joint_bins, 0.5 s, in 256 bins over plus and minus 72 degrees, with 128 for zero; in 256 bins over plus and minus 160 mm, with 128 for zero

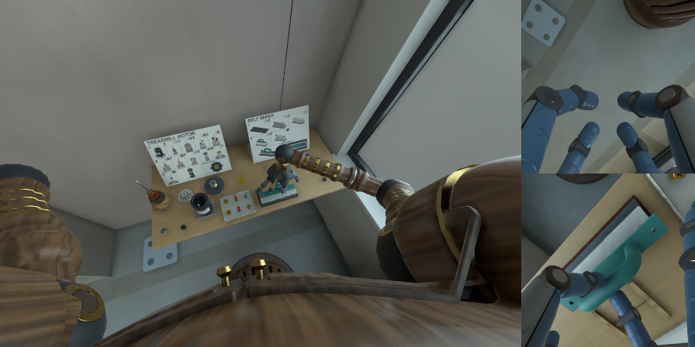R joints 63 49 -108 112 46 -91 49, 528 -189 946, 0 0 -100, 99 13 0, 15, tips 0 -18 178, 122 0 175, 0 16 178, -116 0 177. L joints 37 75 99 140 -74 -96 -88, -8 594 1174, 0 0 -100, 0 -100 0, 40, tips 0 30 179, 30 0 179, 0 -29 179, -30 0 179. Torso joints 569. Base. Head -10 58. Camera 103 -11 1799, 52 -10 -85, -18 -98 0

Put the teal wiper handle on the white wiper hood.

130 128 126 128 127 129 127 0 128 128 128 128 128 128 128 128 128 128 128 128 128 128 128 128 128 128 128 52 128 128 128 128 128 128 128 128 128 128 128 128 128 128 128 128 128 128
